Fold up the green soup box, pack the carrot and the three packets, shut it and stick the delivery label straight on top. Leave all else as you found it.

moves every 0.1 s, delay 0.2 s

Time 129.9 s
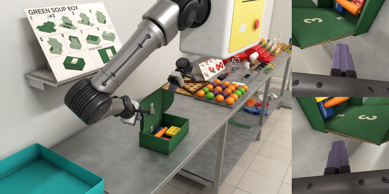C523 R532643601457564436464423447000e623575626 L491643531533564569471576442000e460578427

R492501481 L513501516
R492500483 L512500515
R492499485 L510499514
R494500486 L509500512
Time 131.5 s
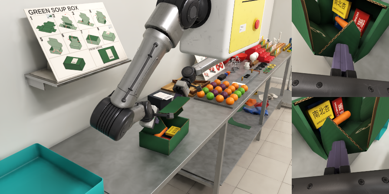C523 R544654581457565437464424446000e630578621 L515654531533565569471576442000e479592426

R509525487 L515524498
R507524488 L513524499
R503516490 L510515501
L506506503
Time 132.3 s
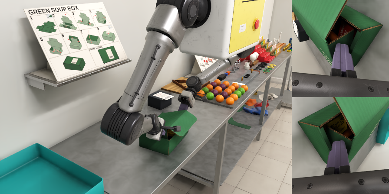C523 R548663578457565437464424446000e631582616 L519664528533565569471576442000e484596427

R518486525504495501500e511478514 L473502489
R517470527509489502521e513467522 L461503504
R514458527513485502500e513462523 L454503519500501500500
R512455519514483503532e512462520 L456503523
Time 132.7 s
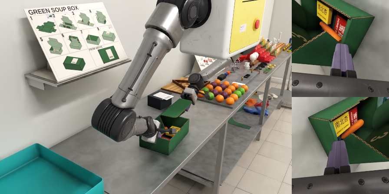C523 R554657587461568438470426439000e636574621 L510664525533564569471577442000e474590428

R504459508515482503500 L460504525
R496464500516481503500 L464505525500501499500
R488467492517479504516 L468510527e461470573
R481467485518477504500 L470518532499502501500
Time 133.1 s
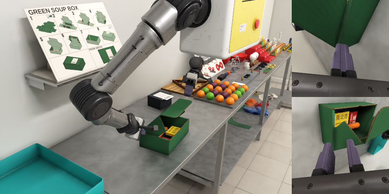C523 R557640591473579446491442419032e638561628 L494666535535564569472577443000e455580449

R476470478519476504508 L487525534499504501500
R472473474520476504500 L505530533500505500500
R470477470521476505505 L514527523500504500500
R470482466521476505500 L510515511
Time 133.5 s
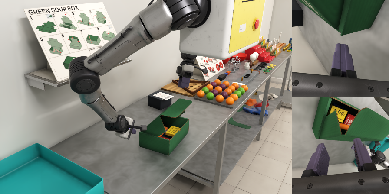C523 R547627583483591462525467409048e628564631 L486675549538564567469577444000e451576480

R470487463520476504504
R470491460520476504500 L499500498
R473496459520476504500
R476501457520476504500
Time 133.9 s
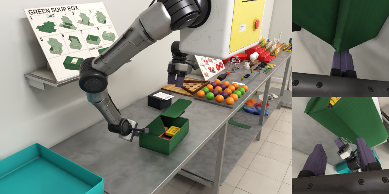C523 R535621568485598486557497418057e604576627 L488679552538564566467577445000e455578485

R477505456519477504500
R479509455518478504500e438515467
R485508465514484503503
R493504483507492502500
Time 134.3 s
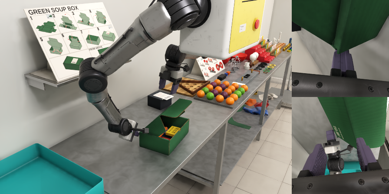C523 R524623547479597510582523448057e577585615 L489679552539564566467577445000e455578484

hold
hold
R500500500
hold
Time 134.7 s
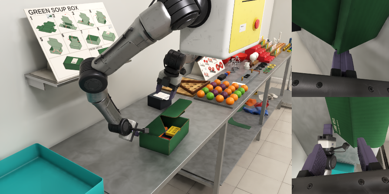C523 R523623545477597513584526452060e571586611 L489679552539564566467577445000e455578484

hold
R511519493 L505500496
R520536487 L510500493
R521538486 L511501492
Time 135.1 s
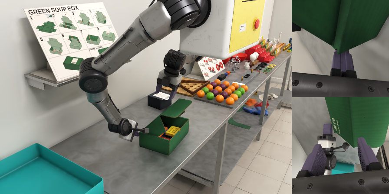C523 R524626544477597513584526452060e572587611 L489679552538564566467577445000e455579484

R512530493 L506501496
R506526498502500503500
R504526498503500505500
R502527498505500508500 L501500499
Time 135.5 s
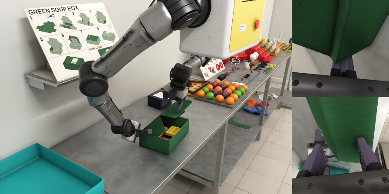C523 R530640540476596514583528452060e578592607 L492679550538564566467577445000e455580480

R499526501506500510500
R495525503507500512500e503506493
R492525505507500512500 L500500500
R489524507505500508500
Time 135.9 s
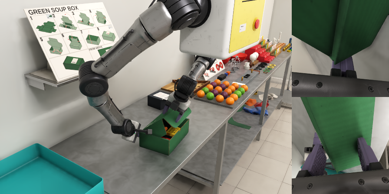C523 R530651540463591521578542455061e581596604 L492679550539564566467577445000e455580480

R490522506
R496520502498500496500
R505518497495500491500
R508514495492500487497
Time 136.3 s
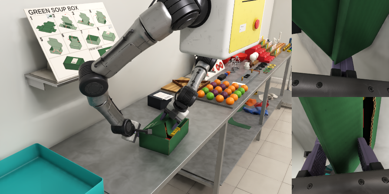C523 R528661542460589523577546456062e581597601 L492679550539564566467577445000e455580480

R508511496490501484500
R506508497489501482500e491495505
R505508497489500482500
R504509498489500482500
